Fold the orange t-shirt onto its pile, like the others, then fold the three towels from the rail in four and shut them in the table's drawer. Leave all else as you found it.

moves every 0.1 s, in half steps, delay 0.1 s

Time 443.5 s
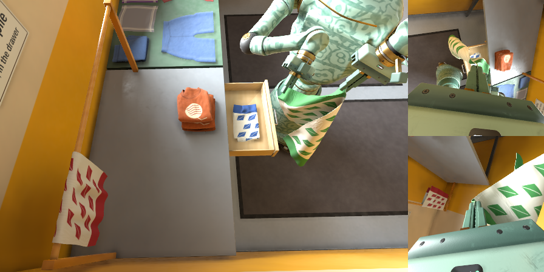C566 R574692386454558432586548483002e546695457 L605652359467594493412472539002e679647365

R507458525525484509500e474392508 L533504495496512494500e531484503
R510458522525484509500e484394511 L536506494496512494500e530488502
R511458520523484508500e493402512 L536508494495514496500e532490501
R514458519523484508500e499410513 L533508495495514496500
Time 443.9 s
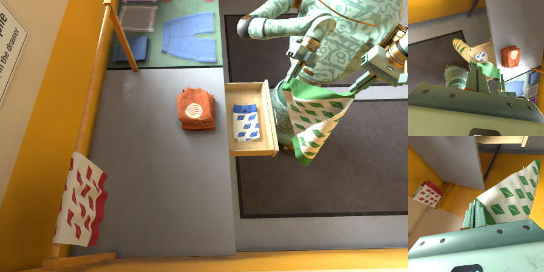C566 R576682391458566438584555502002e542674459 L612653357470595493416477549002e686645365

R515460515523484508500e506416511 L532508497496514494500
R516462514523484508500e513420510 L530508496498512495500e527492503
R519464512521486507500e517432505 L530510496498512495500e529490504
R519466511519486506500e522438505 L531510494495512496500e529492504
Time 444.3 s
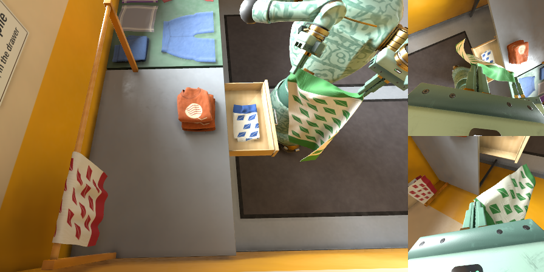C566 R579673394461574445579558521002e545658461 L619654356473596494420481557002e692645365

R520470509518486508500e524440506 L528510495495512496500e523494503
R519472506518486508500e527446503 L526510496498512495500e523498503
R520474504519486506500e527450503 L526510496498510495500e522494505
R520476504517488505500e529452504 L526510496497510497500e527490508
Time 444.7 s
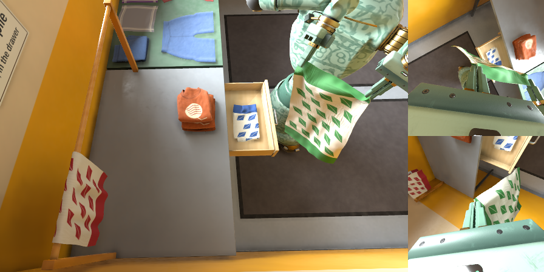C566 R583666395462580454572557539002e550647462 L625656355476597493426486565002e698645365

R518478504515488506500e528460501 L524510495497510497500e526486509
R518480504513488506500 L523508497497508497500e524486510
R516486503513490506500 L521508496497508497500e523484512
R514488502513492506500e529470499 L519508497497508497500e521486511
